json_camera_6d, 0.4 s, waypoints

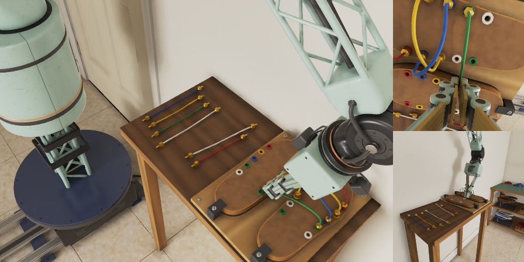R 173 126 809, -28 40 88, -70 54 -47, 2. Base. Camera 760, 0 -66 -75
{"arm": {"position": [0.173, 0.126, 0.809], "rotation": [0.656, 0.743, -0.130, -0.702, 0.538, -0.466], "gripper": 0.002}, "base": [0.000, 0.000, 0.000]}

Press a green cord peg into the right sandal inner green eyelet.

{"arm": {"position": [0.177, 0.118, 0.792], "rotation": [0.704, 0.685, -0.188, -0.672, 0.557, -0.488], "gripper": 0.000}, "base": [0.000, 0.000, 0.000]}
